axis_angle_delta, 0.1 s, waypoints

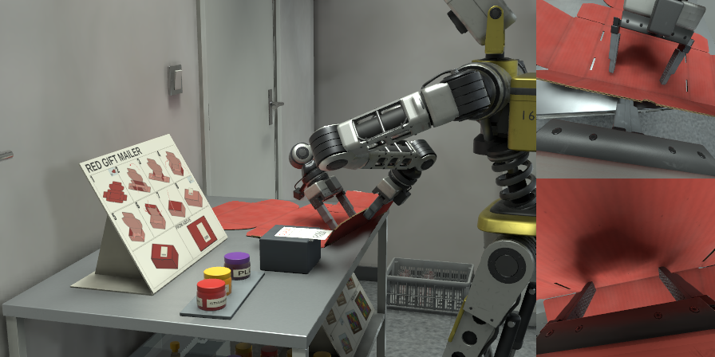R 406 29 838, -61 1 -79, -2 -100 0, 110. L 324 53 873, 63 -2 -77, -2 -100 0, 0. Base. Camera -383 1810 1355, 49 -85 -20, -87 -49 -2

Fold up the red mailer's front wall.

right position: -0.1 -0.1 -0.6; rotation: 0.55 -0.63 0.55 0.3; gripper: 11.0
left position: 6.4 -0.1 0.0; rotation: 0.01 -1.00 0.00 10.6
base: 0.0 0.0 0.0
